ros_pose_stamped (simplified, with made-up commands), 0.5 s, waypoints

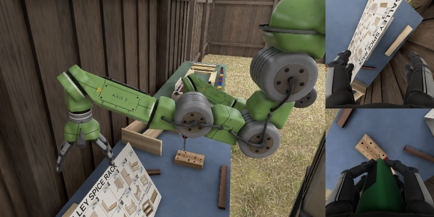R 467 -91 211, 2 2 -100, 44 90 2, 18, tips 20 -16 144, 18 18 145, -18 18 145, -18 -18 145. L 513 455 347, 4 1 -100, 65 76 3, 126, tips 18 74 147, 18 -74 147, -18 -74 147, -18 74 147. Base. Camera 22 762 790, 51 -74 -43, -81 -58 3
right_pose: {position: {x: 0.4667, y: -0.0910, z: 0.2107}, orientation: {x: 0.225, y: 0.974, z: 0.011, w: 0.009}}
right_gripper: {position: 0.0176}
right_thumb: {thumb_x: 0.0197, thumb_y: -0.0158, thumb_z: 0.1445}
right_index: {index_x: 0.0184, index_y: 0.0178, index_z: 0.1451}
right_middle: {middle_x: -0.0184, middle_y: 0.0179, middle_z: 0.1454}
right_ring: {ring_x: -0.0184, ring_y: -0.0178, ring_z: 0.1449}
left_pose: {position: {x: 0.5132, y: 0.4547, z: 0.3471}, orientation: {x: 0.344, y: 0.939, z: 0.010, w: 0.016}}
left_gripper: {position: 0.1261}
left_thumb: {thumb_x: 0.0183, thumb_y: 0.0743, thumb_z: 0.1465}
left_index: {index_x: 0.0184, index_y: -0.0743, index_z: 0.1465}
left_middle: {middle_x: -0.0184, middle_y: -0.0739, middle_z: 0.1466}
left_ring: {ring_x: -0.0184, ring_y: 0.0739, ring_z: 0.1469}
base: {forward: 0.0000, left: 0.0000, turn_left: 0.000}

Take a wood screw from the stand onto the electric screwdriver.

right_pose: {position: {x: 0.4676, y: -0.0900, z: 0.2103}, orientation: {x: 0.225, y: 0.974, z: 0.011, w: 0.010}}
right_gripper: {position: 0.0029}
right_thumb: {thumb_x: 0.0186, thumb_y: 0.0121, thumb_z: 0.1287}
right_index: {index_x: 0.0194, index_y: -0.0242, index_z: 0.1191}
right_middle: {middle_x: -0.0174, middle_y: -0.0241, middle_z: 0.1194}
right_ring: {ring_x: -0.0174, ring_y: 0.0232, ring_z: 0.1199}
left_pose: {position: {x: 0.5129, y: 0.4547, z: 0.3472}, orientation: {x: 0.344, y: 0.939, z: 0.010, w: 0.016}}
left_gripper: {position: 0.1257}
left_thumb: {thumb_x: 0.0183, thumb_y: 0.0747, thumb_z: 0.1465}
left_index: {index_x: 0.0184, index_y: -0.0743, index_z: 0.1466}
left_middle: {middle_x: -0.0184, middle_y: -0.0741, middle_z: 0.1467}
left_ring: {ring_x: -0.0184, ring_y: 0.0742, ring_z: 0.1468}
